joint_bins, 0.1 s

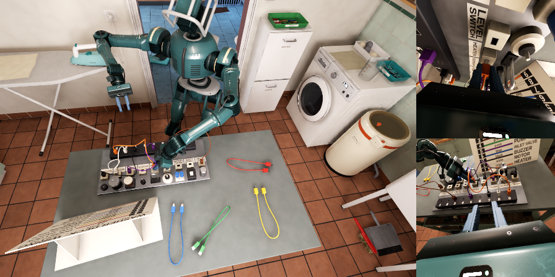R joints 90 71 -90 125 -109 32 23, 494 -162 196, 64 59 -50, 67 -74 -2, 28. L joints 93 25 -109 60 -61 45 148, 659 96 68, 32 -48 -82, 84 55 0, 17. Torso joints 386. Base. Camera 987 460 968, -54 -18 -82, -39 92 6

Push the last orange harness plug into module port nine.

128 128 128 128 128 128 128 65 127 128 128 128 128 127 128 0 128 128 128 128
